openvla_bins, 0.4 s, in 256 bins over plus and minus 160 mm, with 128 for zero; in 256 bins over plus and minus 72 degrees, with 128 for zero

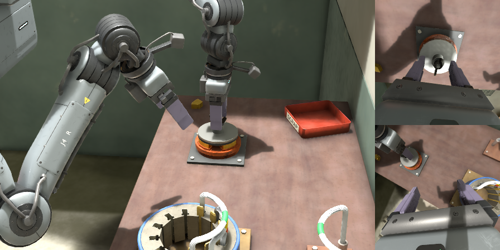R -30 -30 1041, 46 61 64, 48 43 -76, 94. L 81 -17 1312, 3 87 50, -23 49 -84, 61. Base. Camera 740, -3 -87 -50

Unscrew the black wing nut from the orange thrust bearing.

128 128 128 128 128 128 255 140 112 154 127 104 115 164 128 128 128
